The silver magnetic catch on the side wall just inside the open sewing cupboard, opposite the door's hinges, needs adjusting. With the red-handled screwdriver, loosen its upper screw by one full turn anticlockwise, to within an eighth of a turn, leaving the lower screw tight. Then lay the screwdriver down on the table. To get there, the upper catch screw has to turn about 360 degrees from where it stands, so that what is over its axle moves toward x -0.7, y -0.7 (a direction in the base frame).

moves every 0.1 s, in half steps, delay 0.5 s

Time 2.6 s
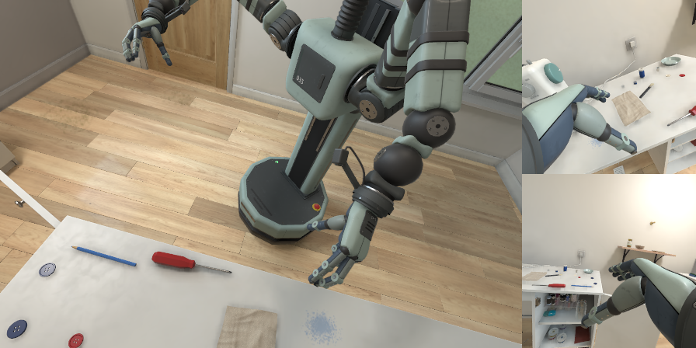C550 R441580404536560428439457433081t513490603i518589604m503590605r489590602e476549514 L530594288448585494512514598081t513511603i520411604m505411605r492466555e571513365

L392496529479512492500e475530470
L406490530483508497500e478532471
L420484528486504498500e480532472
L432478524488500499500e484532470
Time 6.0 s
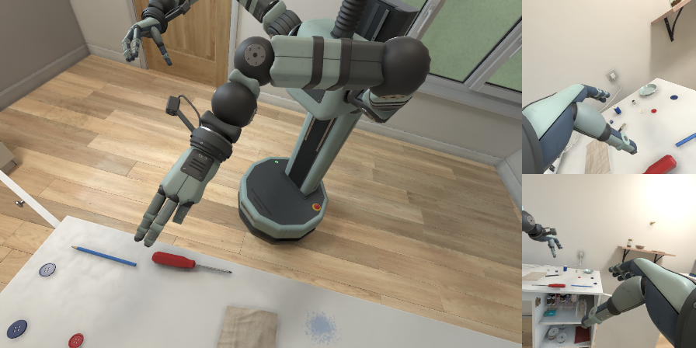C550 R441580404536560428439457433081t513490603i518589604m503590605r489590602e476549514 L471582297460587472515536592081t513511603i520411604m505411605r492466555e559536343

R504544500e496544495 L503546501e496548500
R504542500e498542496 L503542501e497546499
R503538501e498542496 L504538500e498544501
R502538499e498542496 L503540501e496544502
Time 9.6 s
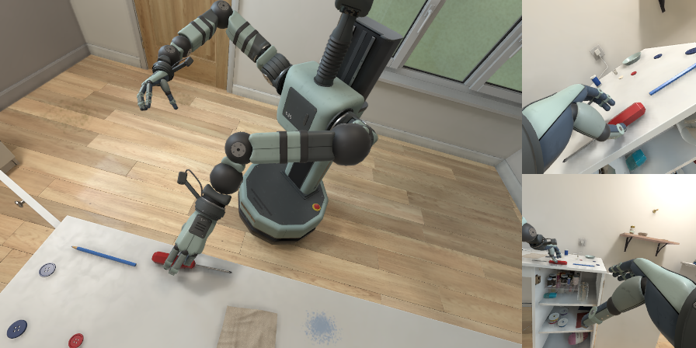C550 R441617404536560428439457433081t513490603i518589604m503590605r489590602e476586514 L471630297461589475515533593039t513486604i520435605m505434605r492466556e557577341

hold
hold
hold
L503502501t500495500i500504500m500504500
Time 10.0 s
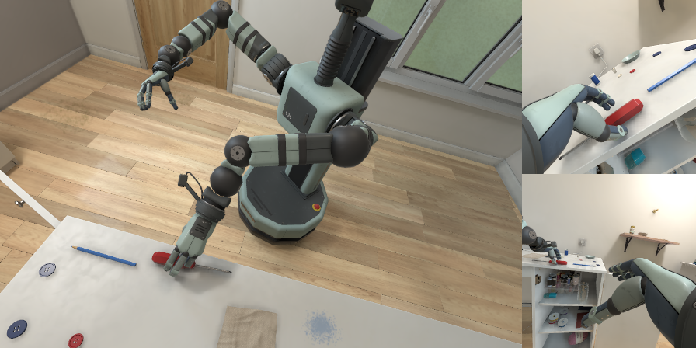C550 R441617404536560428439457433081t513490603i518589604m503590605r489590602e476586514 L471632297461589475515533593041t512487605i520434606m505434605r492466556e557577341

L503504501t500494500i500505500m500505500
L502504499t500494500i500505500m500505500
L502504499t500495500i500506500m500505500
Lt500495500i500506500m500505500
L503504501t500495500i500506500m500505500
Lt500495500i500506500m500505500
Lt500500499i500501500m500503500
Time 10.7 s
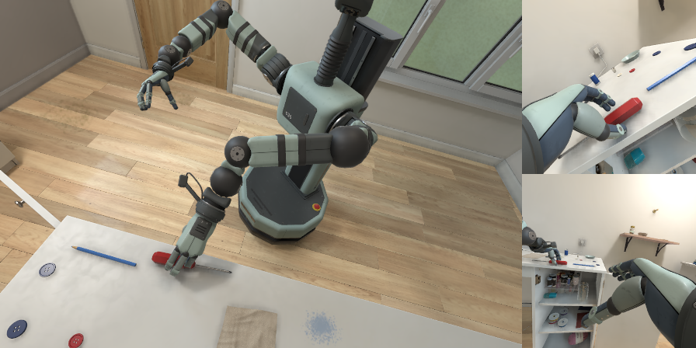C550 R441617404536560428439457433081t513490603i518589604m503590605r489590602e476586514 L471633297461589475515533593032t513483605i520438606m505438605r492466556e557577341

Lt501488496i499507498m500506498r500500498
Lt502475490i498513495m500511495
Lt504466484i498518493m499516492r500500497
L503500501t504468485
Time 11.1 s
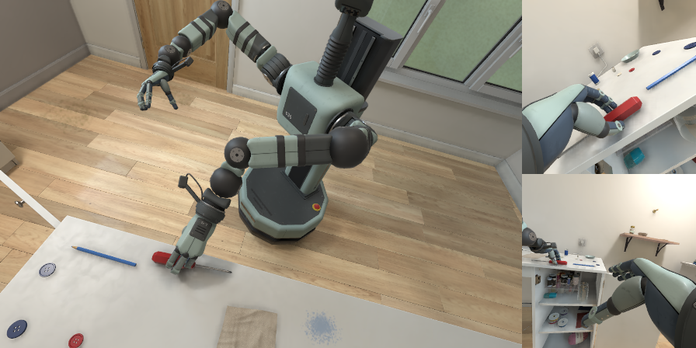C550 R441616404536560428439457433081t513490603i518589604m503590605r489590602e476586514 L471633297461589475515533593021t513478605i520444606m505443605r492466556e557578341

Lt503475490i498514495m499513495r500500498
Lt502476491m500512495r500500498
Lt502477491i497513495m500511495r500500498
L502496499t503474489i497515494m499513494r500500498
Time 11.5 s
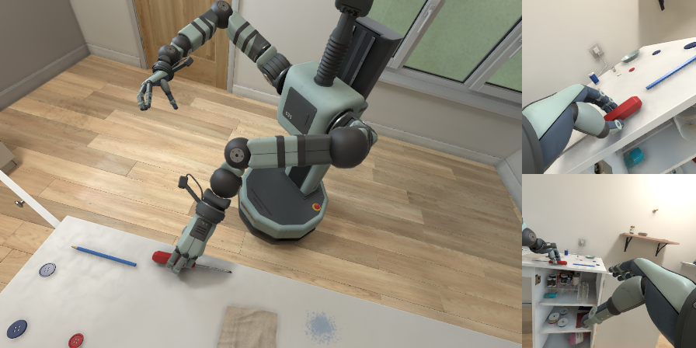C550 R441617404536560428439457433081t513490603i518589604m503590605r489590602e476586514 L471634297461589475515533593018t513475604i520446605m506445605r492466554e557578341

L502490499t502477491i497513495m499511495r500500498
L504478500r500500498
L507470501500496500500i498513496r500499498
L517470499500490500500
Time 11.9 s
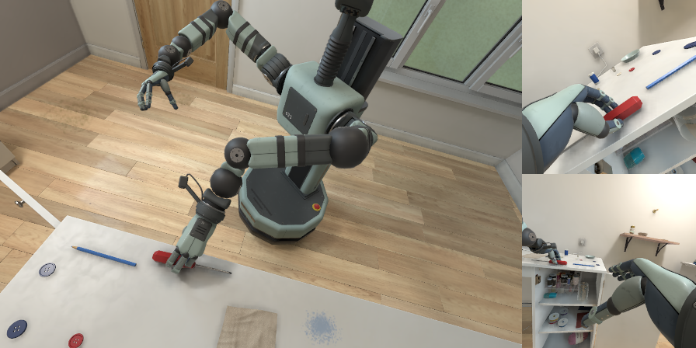C550 R441617404536560428439457433081t513490603i518589604m503590605r489590602e476586514 L471634297461589475515533593017t513475604i521446605m506445605r492466552e557578341

L528474494500484500500t503476490i498514495m499512495r500499499
L542484492500474500500t504472488i498516494m499514494r500499499
L552492489500468500500t504470486i498517493m499515493
L559496489500464500500t504468485i498518493m499516493r500499499e486488522
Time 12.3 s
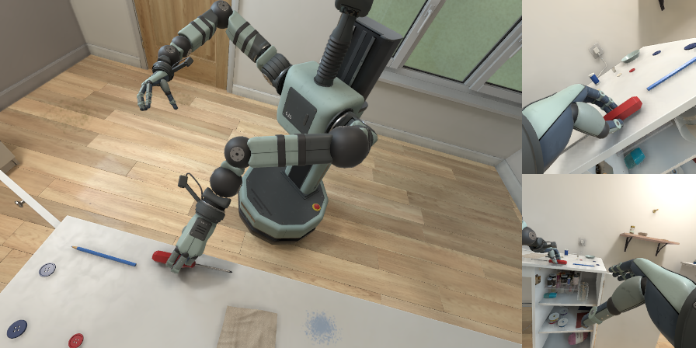C550 R441617404536560428439457433081t513490603i518589604m503590605r489590602e476586514 L472631297461589475515533593017t513475604i519446605m505445605r492466549e557576341

L562498487500462500500e482482532
L562498487500460500500e479482536
L560498488500460500500e478488534
L560498488500462500500e477492532
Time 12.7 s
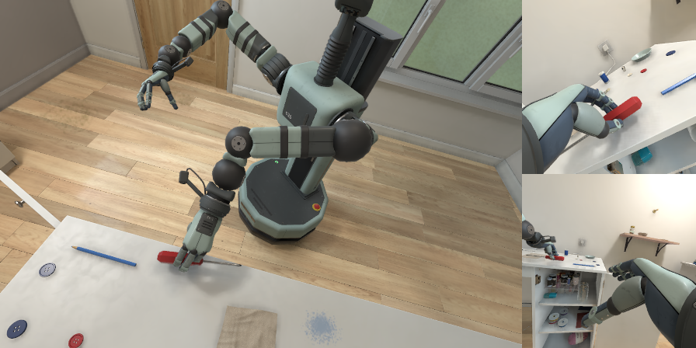C550 R441616404536560428439457433081t513490603i518589604m503590605r489590602e476586514 L478627296466589470502533594017t513475604i520446605m505445605r492465548e557574343

L562500487500462500500e477494532
L562500487500462500500e476498529
L560500488500462500500e475502527
L558500487500462500500e477508522
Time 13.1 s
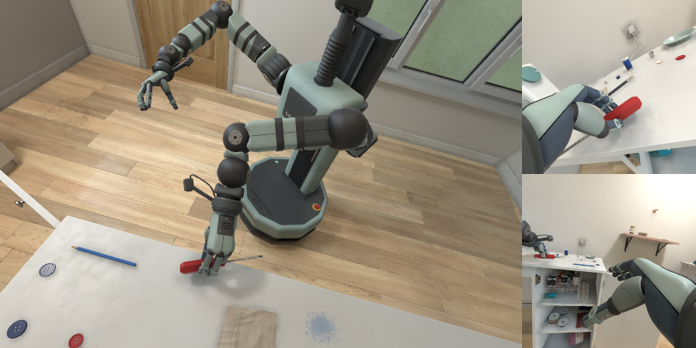C550 R441616405536560428439457433081t513490603i518589604m503590605r489590602e476586514 L490627293475589462476532592017t513475604i520446605m504446605r492464547e553570350

L554502488500466500500e476512515
L544506491500472500500e479512512
L533510491500480500500e481512511
L520516495499490498500e484512507
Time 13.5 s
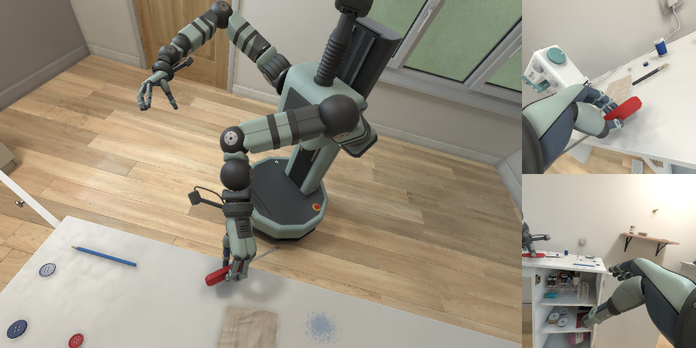C550 R441616404536560428439457433081t513490603i518589604m503590605r489590602e476586514 L503627290486589457452532582017t513475604i520446605m504446605r492464547e550569356

L510520498499496498500e488512503
L504518500e488510503
L503516501e491508504
L503512501e492506506
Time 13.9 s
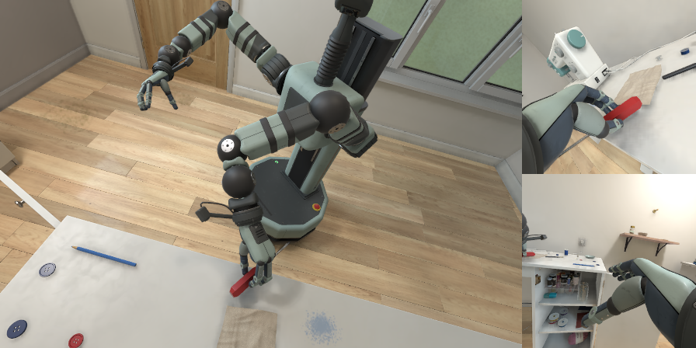C550 R441616404536560428439457433081t513490603i518589604m503590605r489590602e476586514 L513628287496589454435532569017t513475604i520446605m504446605r492464547e546570359

L504508500e492506506
L502502499t503471487i497517493m501514493e494504505
Lt502477491i498513495m501511495
hold
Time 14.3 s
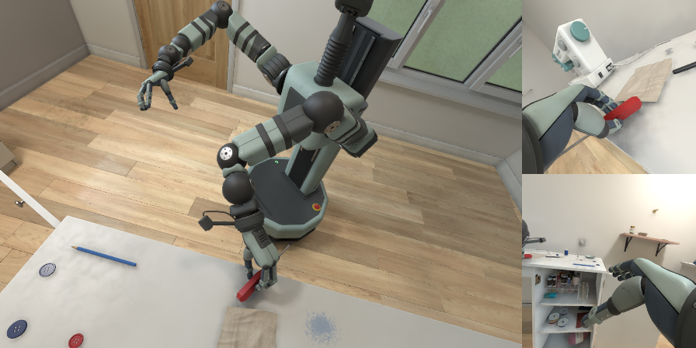C550 R441617404536560428439457433081t513490603i518589604m503590605r489590602e476586514 L515632287498589454433533566017t513475604i520446605m504446605r492464547e544572360

L503500501
Lt502482495i498510497m499508497
L503500501t501494499i499503499m500503499
Lt500500499i500499500m501500500
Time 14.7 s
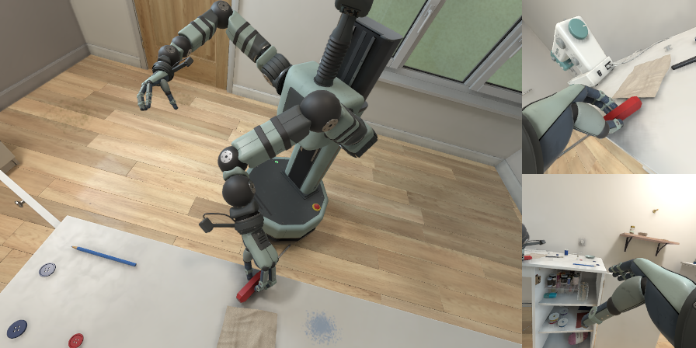C550 R441617404536560428439457433081t513490603i518589604m503590605r489590602e476586514 L515633287498589454433533567017t513475604i520446605m506445605r492464547e544572361

Lt500500499m500499500e494504507
L504500498i500499500m500499500
Lt501500500i500499500m500499500
R502498499 Lt500502500i500497500m500497500
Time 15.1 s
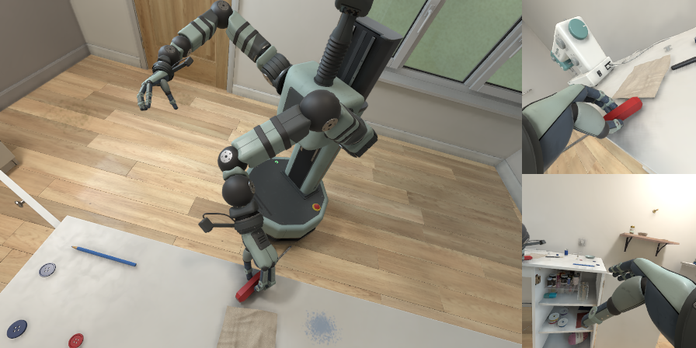C550 R441617404536560428439457433081t513490603i518589604m503590605r489590602e476586514 L515634287498589454433533567018t512476604i520446605m506445605r492464547e544572361

L503500501t500507500i500494500m500494500r500501502
Lt500509500i500491500m499491500r500502505
Lt500511501i500491500m499491500r500502506
Lt500510501m499495500r500501505
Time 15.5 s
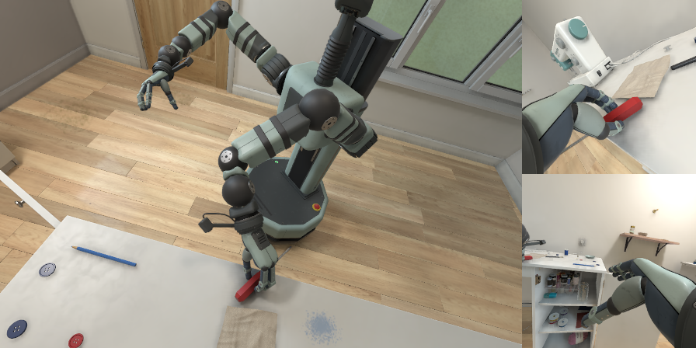C550 R441617405536560428439457433081t513490603i518589604m503590605r489590602e476586514 L515634287498589454433533567022t512478604i520444605m506443605r492464547e543572362

L502502499t499510501r500500504
Lt499509500
Lt499509500
hold
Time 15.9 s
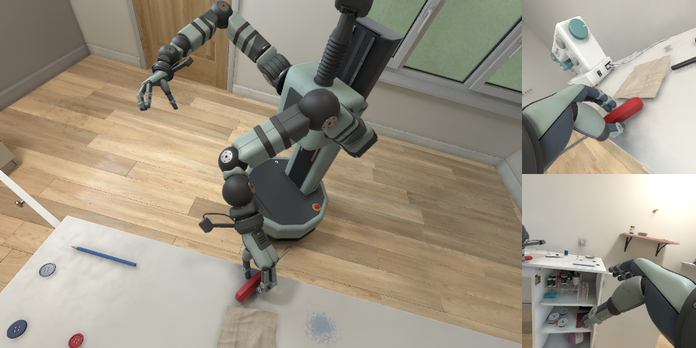C550 R441617404536560428439456433081t513490603i518589604m503590605r489590602e476586514 L515634287498589454433533566034t513483604i520437605m506436605r492466550e543572362

hold
Lt498508500e493504508
L500502500t498508500
L500500500t498508500e492502512
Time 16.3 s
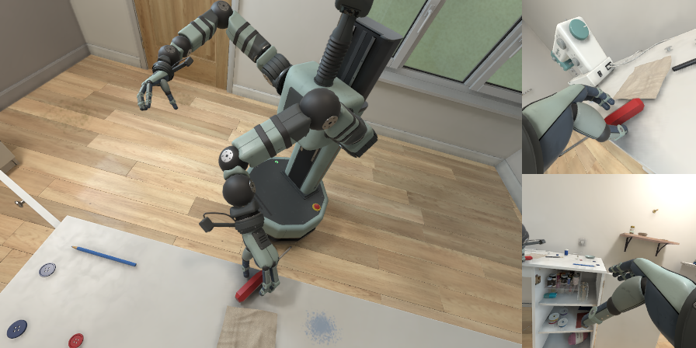C550 R441617404536560428439456433081t513490603i518589604m503590605r489590602e476586514 L515633287498589454433533566042t513487604i520433605m505433605r492466555e544572362

L502496499e492500512
L503492501e495498513
L503480501
L503470501500502500500t500497500
L504464498500510500500t501494500
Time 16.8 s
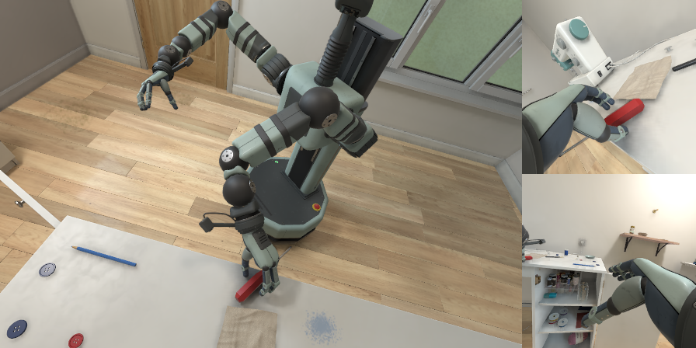C550 R441617405536560428439457433081t513490603i518589604m503590605r489590602e476586514 L515633287498589454433533566045t513490605i520433605m505433605r492466555e543571363

L504468498502520499500
L504474498505532496500
L503482497505544491500t500498500
L503488497505552491500
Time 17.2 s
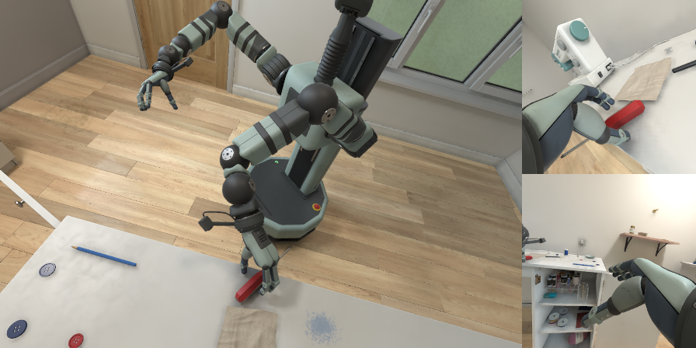C550 R441617404536560428439457433081t513490603i518589604m503590605r489590602e476586514 L515631287498589454433533567050t512496605i520433605m505433605r492466555e543570365

L503490497505556491500
L503492497505556491500
L503496497504556489500
L501498497502558490500
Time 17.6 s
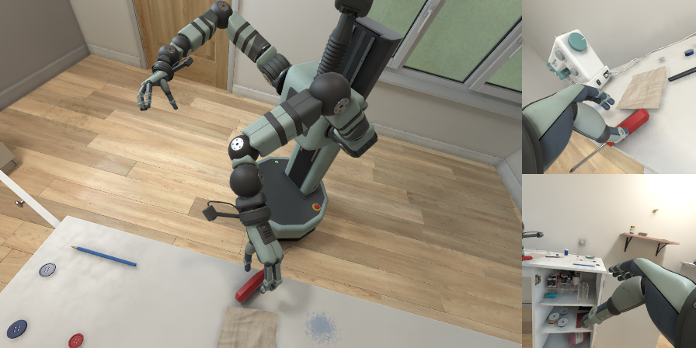C550 R441617404536560428439457433081t513490603i518589604m503590605r489590602e476586514 L515624287493590457447533578045t513490605i520433605m505433605r492466555e552561366

L501500497499558489500
L503500497499556489500
L503500497498556490500
L501500497496558491500
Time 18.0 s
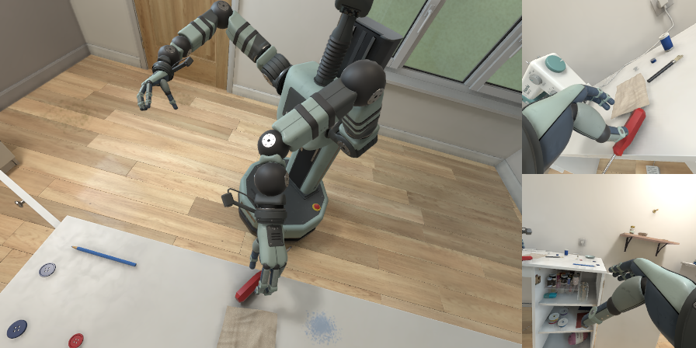C550 R441617404536560428439457433081t513490603i518589604m503590605r489590602e476586514 L515622286484592464483533593044t513489605i520433605m505433605r492466555e566553364

L502500499496558491500
L501500497496558491500
L501498497494558492500
L501500497492558493500
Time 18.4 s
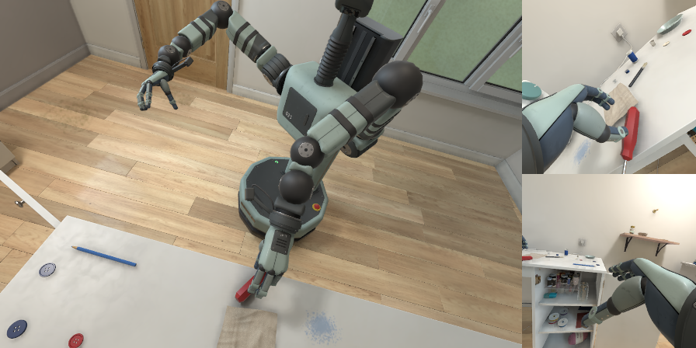C550 R441617404536560428439457433081t513490603i518589604m503590605r489590602e476586514 L514622286478593472524533591044t513489605i520433605m505433605r492466555e581550358

L501498497490556493500
L500500500490556493500
L500500500491558495500
L499500498490558498500
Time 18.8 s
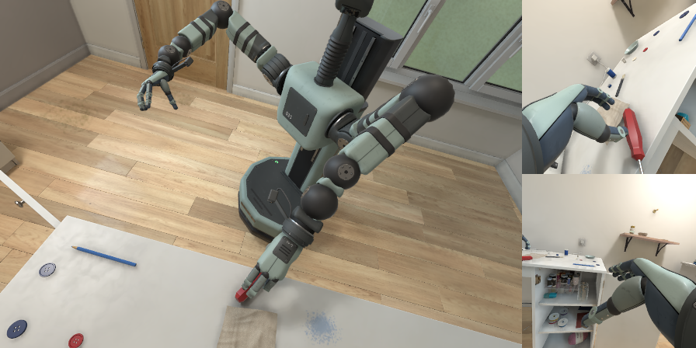C550 R441617404536560428439457433081t513490603i518589604m503590605r489590602e476586514 L514622285474594479561533572044t513489605i520433605m505433605r492466555e594553351

L501500497490556498500
L501498497488556499500
L502498499489556501500
L502500499490556502500
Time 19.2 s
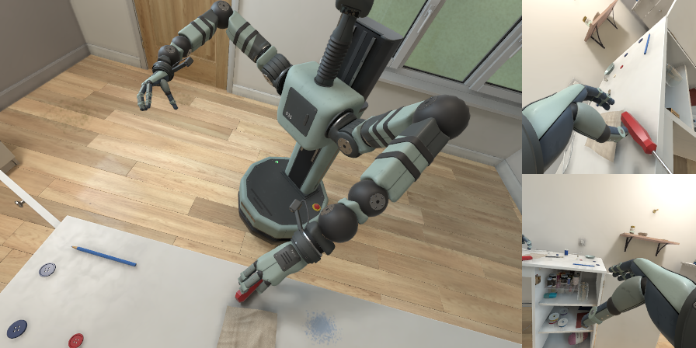C550 R441617404536560428439457433081t513490603i518589604m503590605r489590602e476586514 L514622285471594484586533540044t513489605i520433605m505433605r492466555e599559343

L502500499490558502500
L502498499489558505500
L502498499489556505500
L502498499491550504500
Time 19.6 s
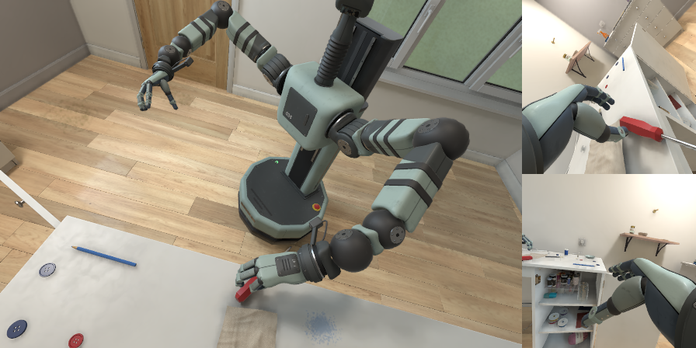C550 R441617404536560428439457433081t513490603i518589604m503590605r489590602e476586514 L514622285467594489594533499044t513489605i520433605m505433605r492466555e599567335

L502498499493542503500
L504498498495530504500
L504498500497520503500
hold
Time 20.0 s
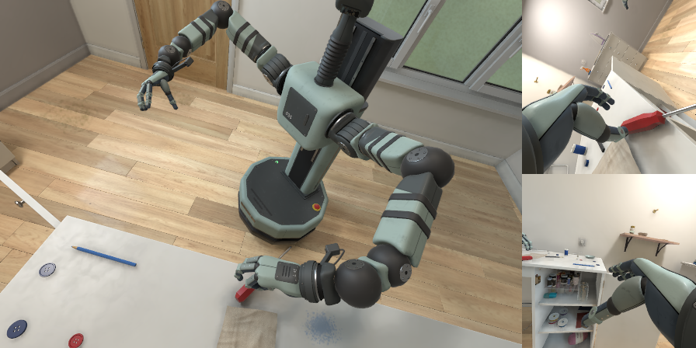C550 R441617404536560428439457433081t513490603i518589604m503590605r489590602e476586514 L514622285462592496585533458044t513489605i520433605m505433605r492466555e595582326

L500498504500504500500
hold
hold
hold
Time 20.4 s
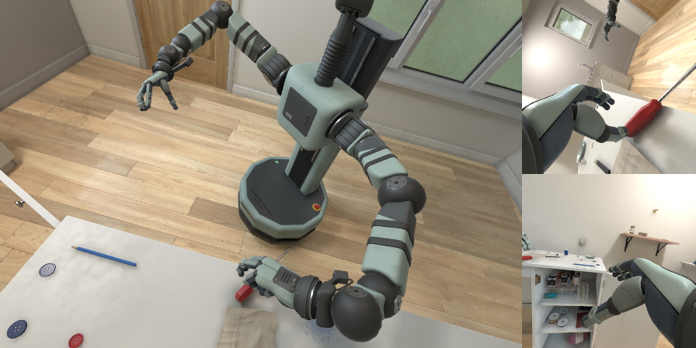C550 R441617404536560428439457433081t513490603i518589604m503590605r489590602e476586514 L514622284460592502570532437044t513489605i520433605m505433605r492466555e590592322

hold
hold
L500498504
L500496504
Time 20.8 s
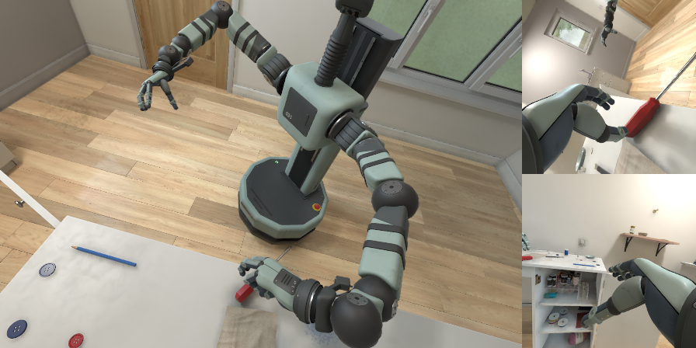C550 R441617404536560428439457433081t513490603i518589604m503590605r489590602e476586514 L514622284460591504567533434044t513489605i520433605m505433605r492466555e589595321

L500496504
hold
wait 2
L503504503t500499500i500501500m500501500
L506510504501502502500t500494500i500503500m500503500r500500499
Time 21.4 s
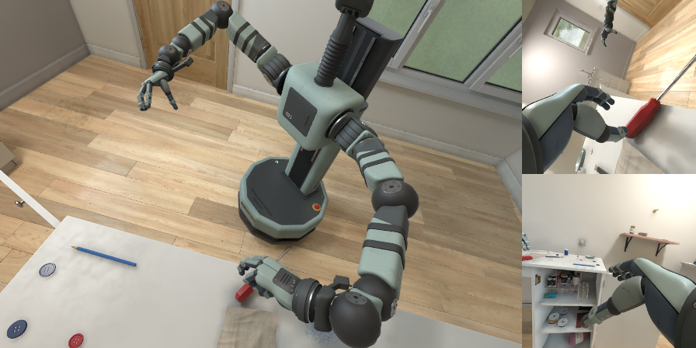C550 R441617404536560428439457433081t513490603i518589604m503590605r489590602e476586514 L513622284460591504567533434044t513489605i520433605m505433605r492466555e589594321

L508518503504504505500t500499500i500501500m500501500r500500501
L508526503505506506500
L508528503504504505500t500501500r500500501
L506526504
L504520505501502502500
L502516504
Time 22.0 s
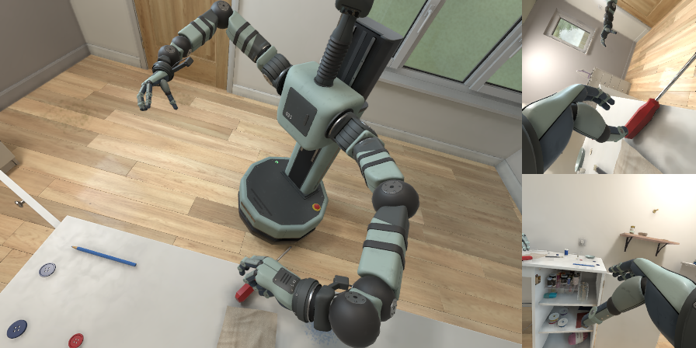C550 R441617404536560428439457433081t513490603i518589604m503590605r489590602e476586514 L514624285459591505566534433040t513486605i520434605m505434605r492466555e589596321

L501512502
L501506502
L502502504
hold
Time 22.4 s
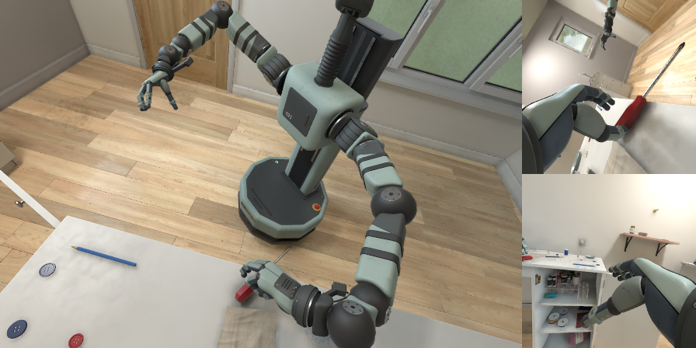C550 R441617404536560428439457433081t513490603i518589604m503590605r489590602e476586514 L515629285456590508564537433041t513487605i520434605m505434605r492466556e590600320

hold
hold
L501500502t500496500i500504500m500504500
L501502502t500495500i500505500m500505500
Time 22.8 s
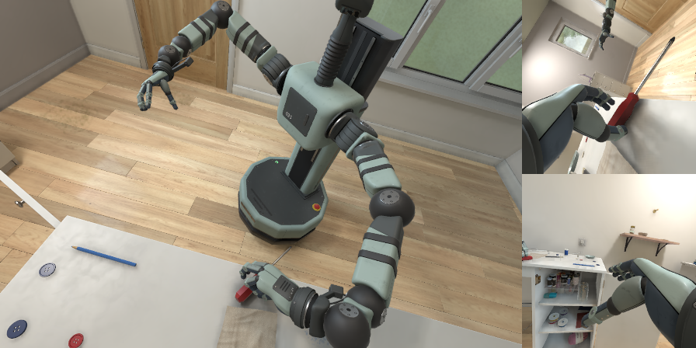C550 R441617404536560428439457433081t513490603i518589604m503590605r489590602e476586514 L515632285456589509563538432041t513487605i520434605m505434605r492466556e590601320

L501504502t500495500i500505500m500505500
L502504504t500495500i500505500m500505500
Lt500496500i500505500m500505500
L501502502t500496500i500505500m500505500
L501502502t500496500i500505500m500505500
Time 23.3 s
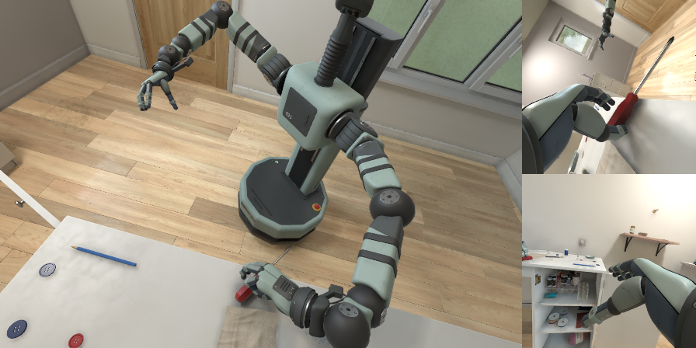C550 R441617404536560428439457433081t513490603i518589604m503590605r489590602e476586514 L515632285456589509563538432035t513484605i520437605m505437605r492466556e590601320

Lt500496500i500505500m500505500
Lt501500500i500501500m500501500
Lt502487496i499506498m500506497r500500498
Lt503475490i498512495m500512494
